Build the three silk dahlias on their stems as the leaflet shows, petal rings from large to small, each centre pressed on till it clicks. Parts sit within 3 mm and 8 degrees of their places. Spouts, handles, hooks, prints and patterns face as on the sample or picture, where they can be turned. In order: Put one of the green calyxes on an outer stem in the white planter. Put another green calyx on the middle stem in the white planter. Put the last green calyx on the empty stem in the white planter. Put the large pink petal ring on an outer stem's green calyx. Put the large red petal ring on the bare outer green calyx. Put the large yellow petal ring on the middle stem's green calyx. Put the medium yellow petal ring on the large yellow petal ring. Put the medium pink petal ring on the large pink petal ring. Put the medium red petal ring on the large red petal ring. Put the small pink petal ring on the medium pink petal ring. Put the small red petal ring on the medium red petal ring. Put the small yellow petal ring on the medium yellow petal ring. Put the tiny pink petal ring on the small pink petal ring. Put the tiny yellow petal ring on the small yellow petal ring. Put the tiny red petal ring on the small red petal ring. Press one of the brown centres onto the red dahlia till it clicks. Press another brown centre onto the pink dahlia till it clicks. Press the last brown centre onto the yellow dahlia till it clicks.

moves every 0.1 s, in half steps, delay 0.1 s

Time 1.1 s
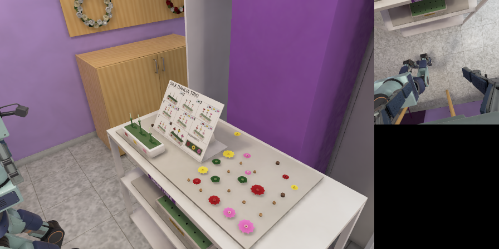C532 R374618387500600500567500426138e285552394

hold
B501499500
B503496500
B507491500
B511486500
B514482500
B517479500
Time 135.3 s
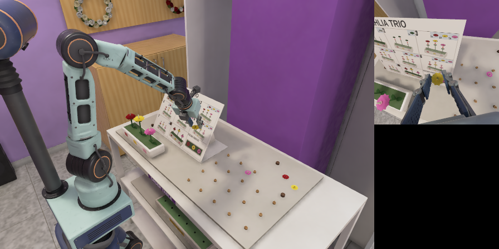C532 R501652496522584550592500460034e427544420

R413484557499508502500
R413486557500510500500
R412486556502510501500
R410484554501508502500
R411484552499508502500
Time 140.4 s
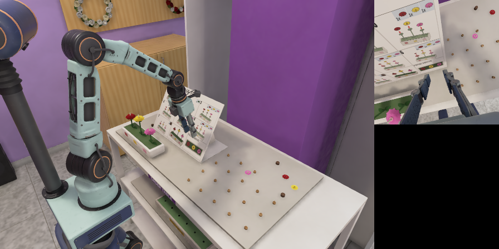C532 R499660489519597516562501421041e429545427

R586536452491516510500
R587536456493514510500
R588536460493514510500
R592538461493514510500
R593540466493514509500
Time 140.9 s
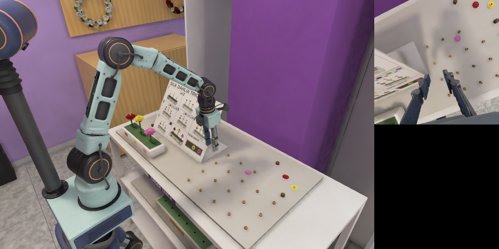C532 R521669478510599507551501414041e446554441

R590542469495512509500
R591544474495512509500
R589548477496510507500
R587548479497508503500
R581548479498506501500
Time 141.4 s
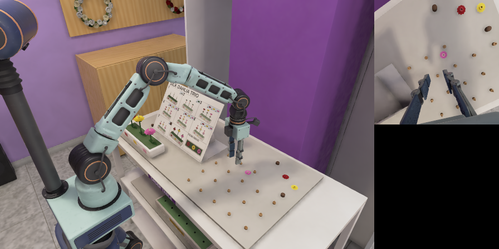C532 R548683470500600501540501408041e470571448

R563540484500502500500
R544532490
R524516494
hold
hold
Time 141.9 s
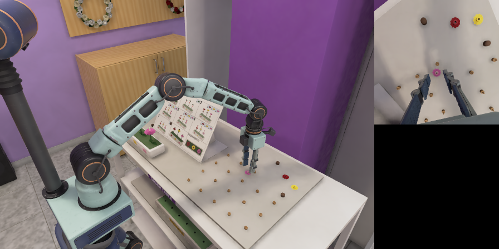C532 R561691467499600500539501408041e483586448

hold
R500518500
R500534500
R500534500
R500520500
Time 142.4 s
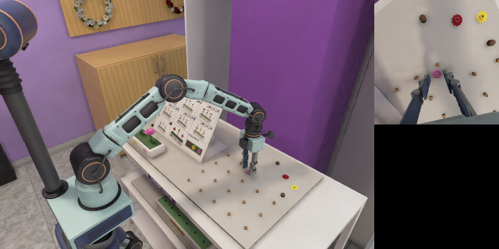C532 R561696467499600500539501408041e484587448

R500508500
hold
R500500500500500500481
hold
hold
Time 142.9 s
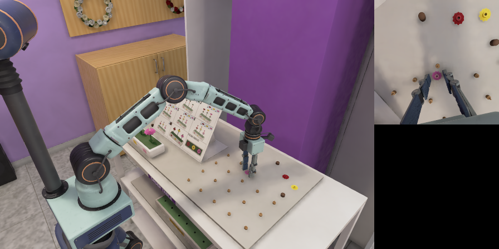C532 R561698467499600500539501408035e485588449

hold
hold
hold
R500484500500500500495
R498466501
R477448508500498500500
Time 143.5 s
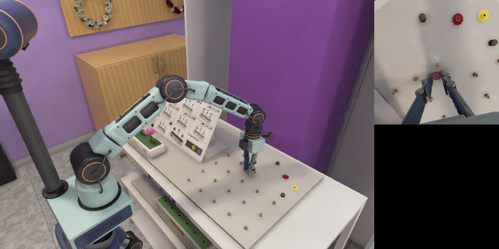C532 R561695467499600500539501408026e484588448

R454438516500496500500
R431438522498492499500
R420442527498488499500
R412448531499486502500e429440503
R410452533499484502500
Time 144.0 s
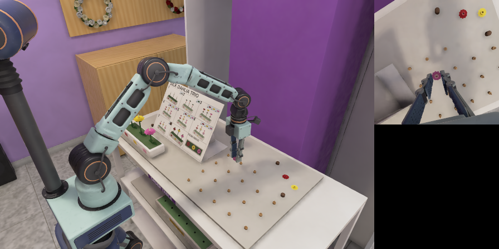C532 R545679472501600500545500411026e471572448

R409458535499484502500
R407460534499484502500
R405464536499482504500
R407468536499482504500
R406470538499482502500
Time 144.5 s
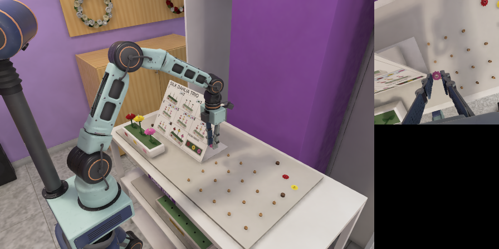C532 R519668481500600500559500419026e452558445

R404470539499482502500
R404472539499482502500
R408474539499482502500
R406472540499482502500
R406472540500484500500
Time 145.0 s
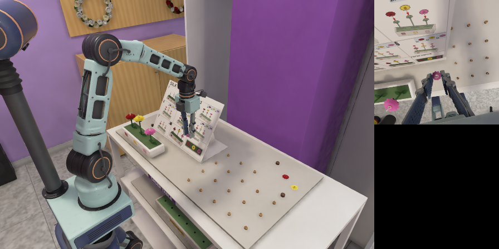C532 R493660492500600500572500431026e437550439

R405476542500484500500
R405478542499484502500
R405482542499486502500
R405486542499486502500
R407494542499490502500
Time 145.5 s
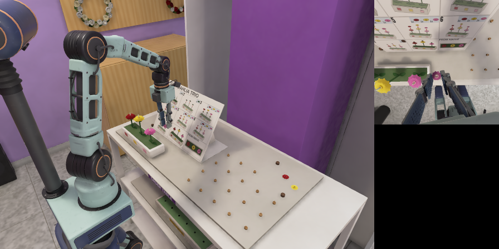C532 R467654503500600500581500442026e427547434

R412504540501494502500
R429514530502496501500
R451518519
R474514509
hold
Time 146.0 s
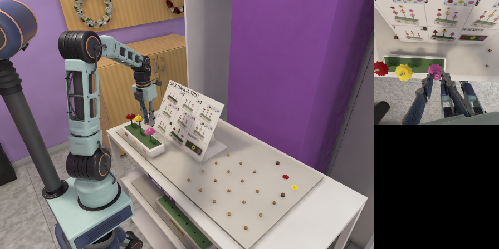C532 R448656511500600500584500446026e423547436

hold
R502498501
R501502502
R499512502
R500522500
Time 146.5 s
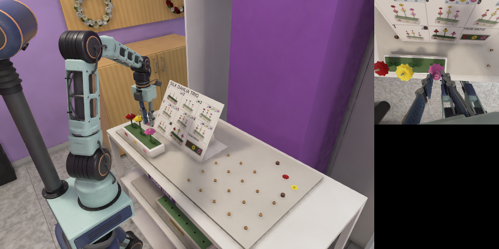C532 R447657512500600500584500446026e423547436

R500526500
R500522500
R500514500
hold
hold
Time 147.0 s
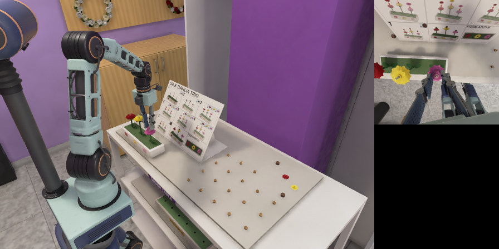C532 R447662512500600500584500446026e424548439

R500498500
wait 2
R500508500
R500514500499500502512
R500512500
R500504500500500500500
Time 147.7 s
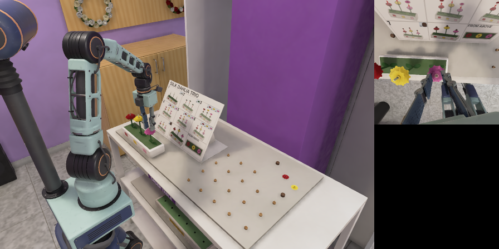C532 R447664512499600500584501446029e424548439

hold
R500496500
R500482500
R505466497500500500504
R533462486
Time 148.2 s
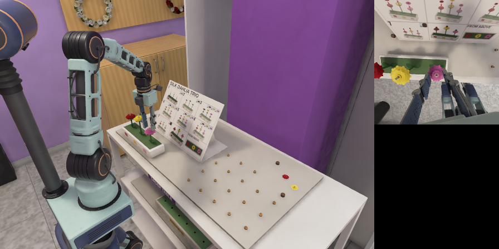C532 R447662512499600500584501446038e424548439

R564468472500502500500
R585478464502504499500
R594484460503506497500
R597492459503506497500
R597496459503506497500
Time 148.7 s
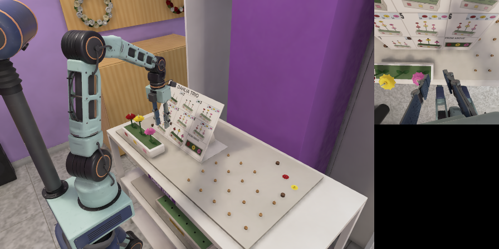C532 R467655503501600502582501443042e426547433

R597500459503508497500
R597502457503508497500
R595508458503508497500e520506510
R595512458504508495500e523508515
R594516460505508495500
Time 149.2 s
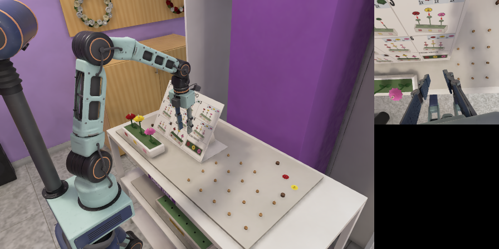C532 R494655492503600505578501437042e433548433

R595522458505508495500
R593528458504508495500
R590530459504510495500
R590534459504510495500
R590534459504508495500
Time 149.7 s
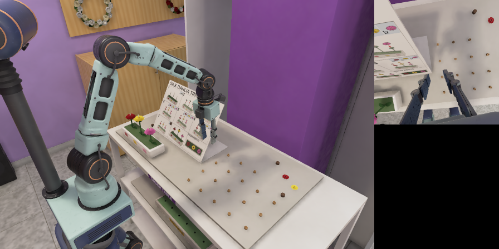C532 R520662480507599509572501431042e444552438

R590534459504508493500
R592532459504510493500
R592528460504510495500
R593526458504508495500
R593524458504508493500
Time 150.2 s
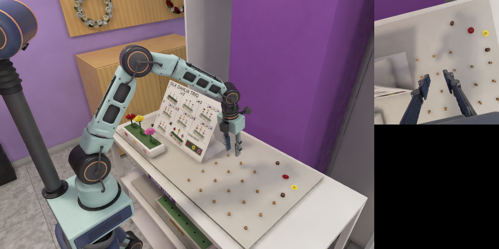C532 R543671470512599511567501426042e460560440

R593522458504508493500
R592524460504508495500
R594526460504508495500
R592526460504508495500
R592526459504508495500
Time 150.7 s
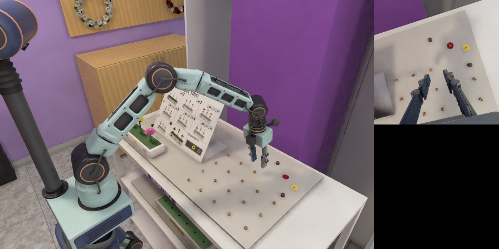C532 R572678458517598514561501421042e478573437

R592528460504506495500
R593530458502506494500
R588530460
R583532463501502496500
R568530471
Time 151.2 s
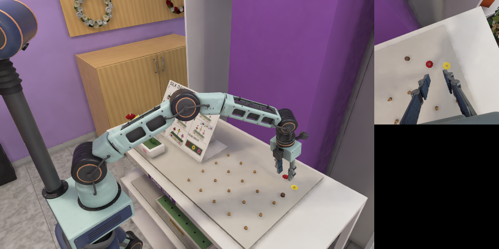C532 R594685447520597515557501418042e496594430

R549524481
R525512492
hold
hold
hold
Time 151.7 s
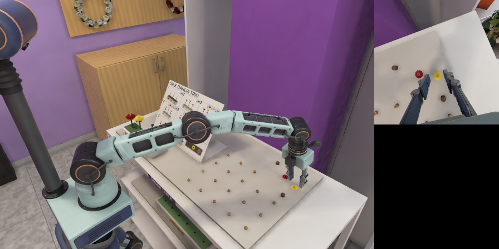C532 R605691443521597515557501418042e503612425

R501518498500498500500
R501534498500494500500
R501534498
R500520500
hold
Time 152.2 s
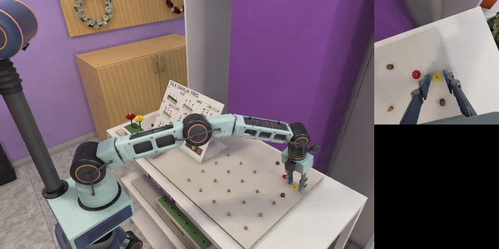C532 R605697443520597516559501419042e504614424

hold
hold
R500500500500500500480
hold
hold
hold
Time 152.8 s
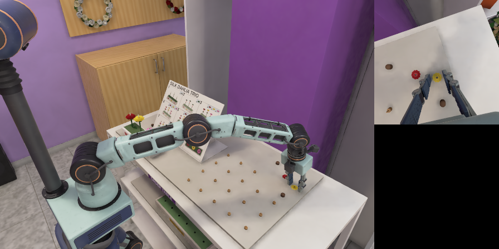C532 R605697443521597516559500419037e504614424

hold
hold
R500484500500500500495
R495468503
R473456513
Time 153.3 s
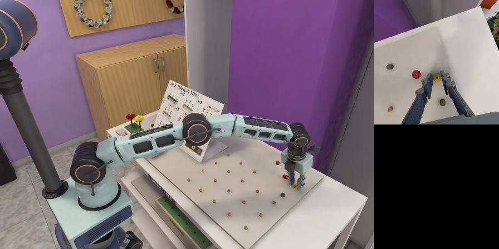C532 R605695443521597516559501419026e504614424

R447452527e458396538
R425452537500496500500
R413456542
R409464543499496504500
R408466545499494504500
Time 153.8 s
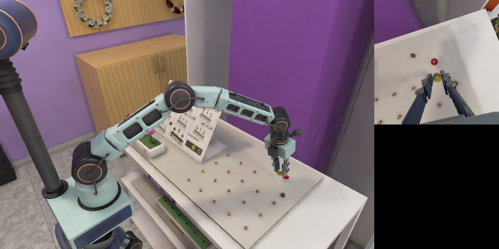C532 R588683451522596517560500420026e492588432

R409468543499494502500
R409468543499494502500
R408470545499494504500
R408470545499492504500
R411472544499492502500
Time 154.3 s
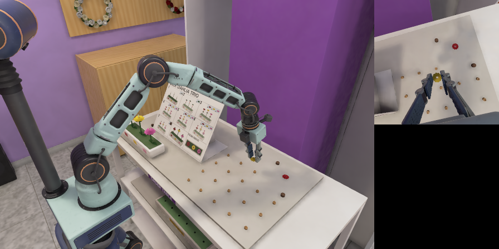C532 R565674462520596517564500423026e473567437

R408474545499494502500
R408476547499494502500
R408476547499492502500
R408476545499492502500
R408476545501492502500
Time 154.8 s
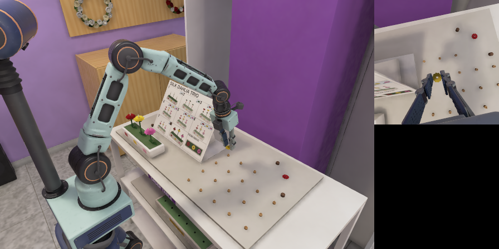C532 R537666476519597518570500429026e454555436

R408478547501492502500
R410478547499492502500
R410478547499494502500
R410478547499494502500
R410478547500492500500
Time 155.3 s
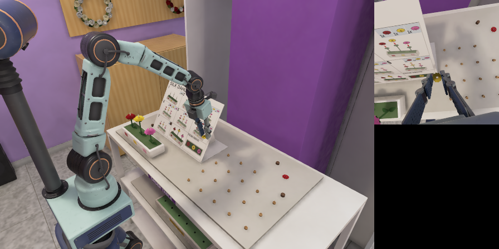C532 R514661487517597519574500433026e438548432

R409476549500492500500
R409476549499492502500
R409478549499492502500
R409480549499494502500
R409480549500494500500
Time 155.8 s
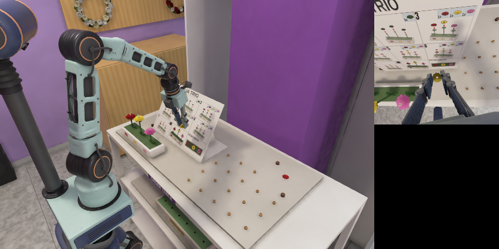C532 R489654501516597520579500438026e427545426

R409480551502494501500
R409482549501494502500
R409482549499494502500
R409486551500494500500
R409490551500494500500
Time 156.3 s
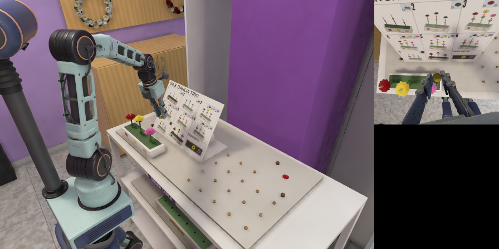C532 R461648516514597521582500443026e422544425

R407492549499494502500
R410494547
R414500547e482508528
R431506537
R451510526
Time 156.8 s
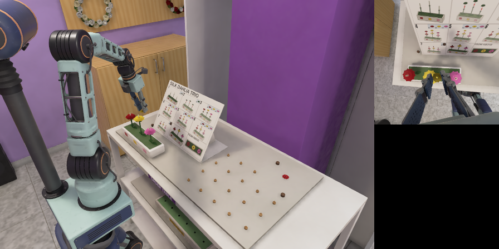C532 R436647528513597521584500446026e419546431

R476508512
hold
R500500500
hold
R500502500
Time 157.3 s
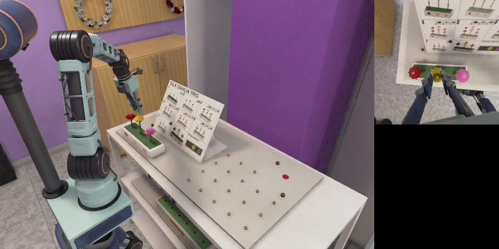C532 R431649531513597521584500446026e417547434

R500512500
R499522502
R499526502
R500524500
hold
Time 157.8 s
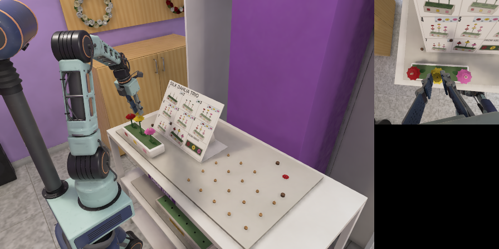C532 R431652531513597521584500446026e417547436

hold
hold
R500500500
R500502500
R500508500
R500514500500500500512
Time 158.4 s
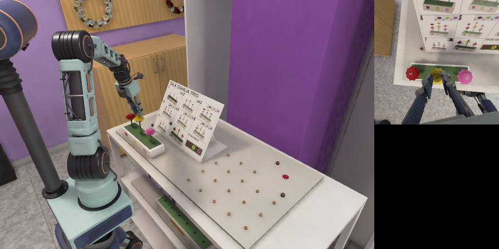C532 R431654531513597521584500446026e417547437

hold
hold
hold
R500498500
R500484500
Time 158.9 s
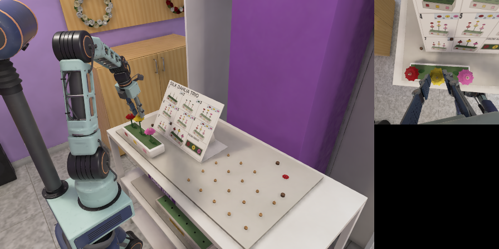C532 R431656531513597521584500446038e417548438

R505466497500500500504
R532454484
R561456469500502500500
R580466458500506500500
R590478455500510500500
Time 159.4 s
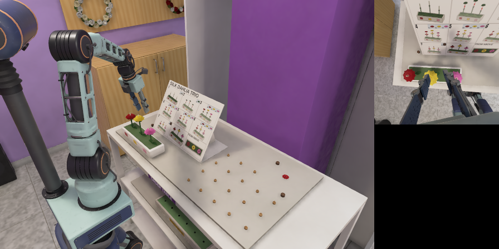C532 R438647528513597521584501445042e419546431

R595486452500512500500
R595492450500514500500
R596498448500514500500
R593504449499514498500
R594510447499516498500
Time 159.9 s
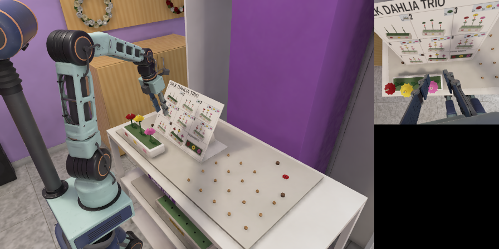C532 R467644513515597520576501435042e422544424

R596514448500516500500
R593518449500516500500
R595522450498516499500
R592522453499516498500
R594522454501516498500
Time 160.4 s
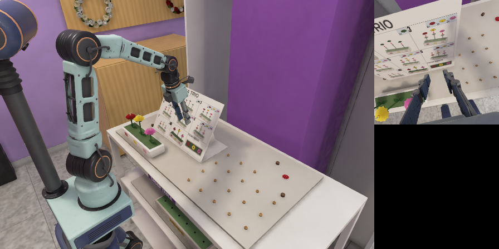C532 R493648499518597517565501424042e426545425

R595524452501518498500
R596526454500518500500
R593528458500516500500
R595528458499516498500
R596528461499518498500
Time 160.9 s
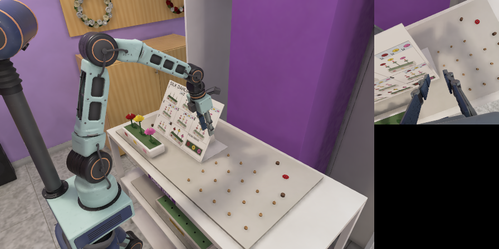C532 R519656486521597514553501415042e436548433

R596528463501518498500e554528536
R596530463501516498500
R598530463501516498500
R597532465501516498500
R597532467501516498500
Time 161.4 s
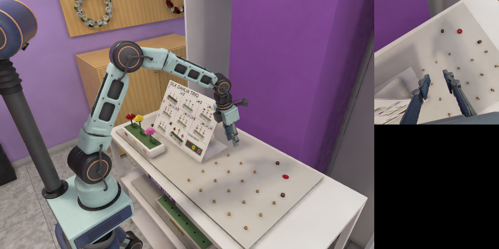C532 R546664476523597510538501408042e453557442

R597534467501514498500
R594538468501514498500
R594540470501514498500
R595542471501514498500
R594544470501512498500
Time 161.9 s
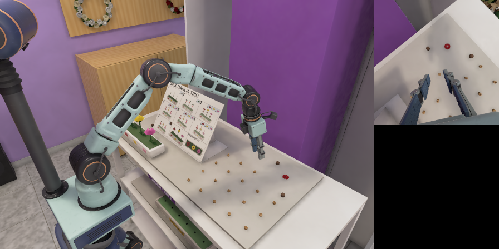C532 R573674467524597507525501403042e473572445

R591548472501510498500
R588548475501506498500
R584550476501504498500
R566542481
R546534486
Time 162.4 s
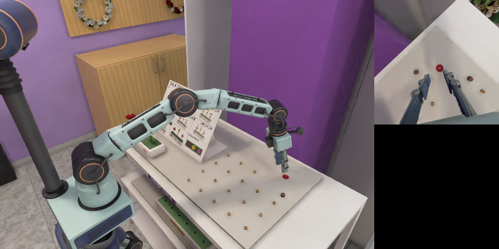C532 R596688460524597505519501402042e493597441

R523518494
R509506498
hold
R500498500
hold
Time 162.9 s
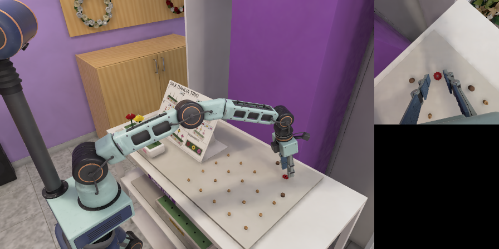C532 R601691459525597506519501402042e498607438

R499502502
R499518502498500506500
R500532500497500510500
R502532499
R501520498499500502500
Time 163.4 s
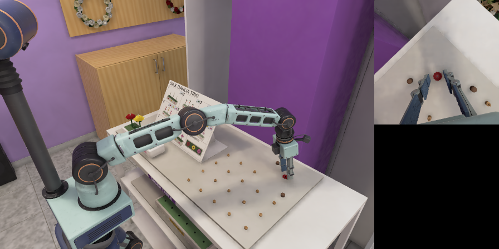C532 R601695459521598505519501402042e500614438

hold
R500502500
R499500502500500500481
hold
R500500500
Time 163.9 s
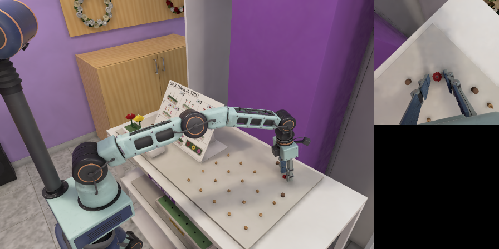C532 R600697459520598504519500402040e501616437

hold
hold
R500500500500500500495
hold
hold
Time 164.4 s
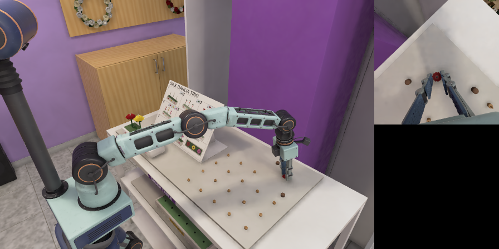C532 R600697459520598504519500402026e501616437

R500484500
R498468501
R476458506
R449458513
R426454519500496500500
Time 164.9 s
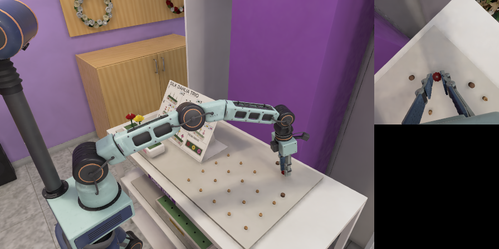C532 R597691459520598505519501402026e499609438

R411454521499492502500
R402458522499490502500e426400525
R402462524499490502500
R402464524497490503500
R402466524499488504500
